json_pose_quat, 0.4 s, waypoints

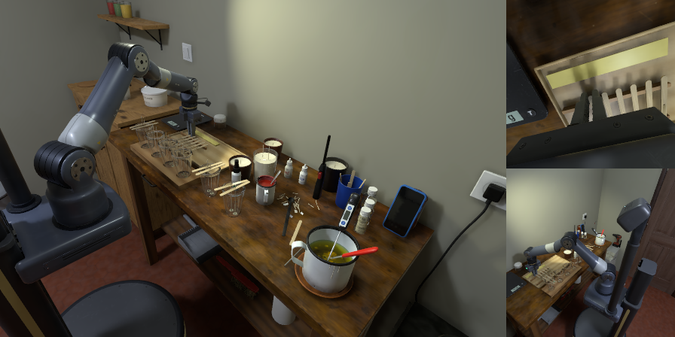R 608 223 28, 0 0 -100, -2 -100 0, 9. Base. Camera -57 -816 618, 61 58 -54, 71 -70 4
{"arm": {"position": [0.608, 0.223, 0.028], "rotation": [0.000, 1.000, -0.011, -0.002], "gripper": 0.009}, "base": [0.000, 0.000, 0.000]}

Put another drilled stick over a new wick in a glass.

{"arm": {"position": [0.590, 0.216, 0.143], "rotation": [0.001, 1.000, -0.006, -0.002], "gripper": 0.006}}
